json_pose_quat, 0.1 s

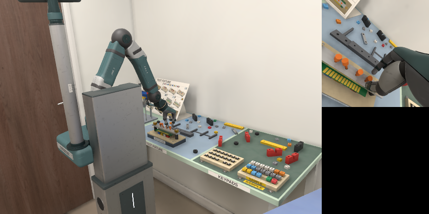R 32 -437 970, 0 1 -100, -10 -100 -1, 12, tips 15 28 124, 16 65 125, 7 44 65. Base. Camera -987 507 1518, 72 -62 -30, -66 -74 -6
{"arm": {"position": [0.032, -0.437, 0.970], "rotation": [0.004, -0.999, 0.048, 0.000], "gripper": 0.012, "thumb": [0.015, 0.028, 0.124], "index": [0.016, 0.065, 0.125], "middle": [0.007, 0.044, 0.065]}, "base": [0.000, 0.000, 0.000]}

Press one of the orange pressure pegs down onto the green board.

{"arm": {"position": [0.032, -0.437, 0.986], "gripper": 0.013, "thumb": [0.015, 0.027, 0.125], "index": [0.016, 0.067, 0.125], "middle": [0.007, 0.043, 0.072]}}
